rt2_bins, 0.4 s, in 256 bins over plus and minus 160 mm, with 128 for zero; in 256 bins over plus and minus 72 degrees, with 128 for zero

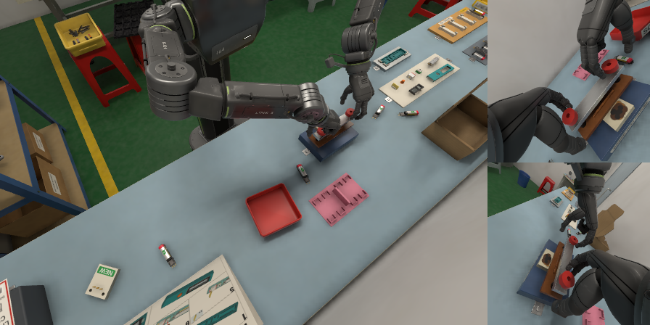R 534 4 104, 0 0 -100, 32 95 0, 53, tips 13 7 104, 20 75 105, 5 71 105, -8 33 56, -18 33 50. L 535 143 104, 0 0 -100, -95 30 0, 54, tips 13 -8 105, 20 -72 106, 6 -77 106, -8 -33 55, -18 -32 50. Base. Camera 703 -425 675, -36 28 -89, 63 77 -1

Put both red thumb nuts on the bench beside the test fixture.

0 131 132 128 128 128 95 104 128 128 128 128 128 128 128 131 128 128 128 128 128 128 128 134 126 128 128 129 95 94 128 128 128 128 125 127 128 129 127 128 128 128 128 128 128 128 128 128
